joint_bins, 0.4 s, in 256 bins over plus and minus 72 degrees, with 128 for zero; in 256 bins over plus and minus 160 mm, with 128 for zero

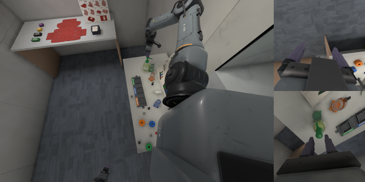R joints 23 102 -73 74 -44 22 80, 182 -770 240, 0 0 -100, 11 99 0, 36. L joints -20 2 -3 122 3 -103 1, 314 235 167, 0 0 -100, 0 -100 0, 94. Torso joints 613. Base. Head -80 66. Camera 170 -58 923, 7 -40 -91, -98 -18 0

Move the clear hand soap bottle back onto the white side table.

128 127 128 127 128 128 128 158 128 128 128 128 128 128 128 255 128 128 128 128 128 128
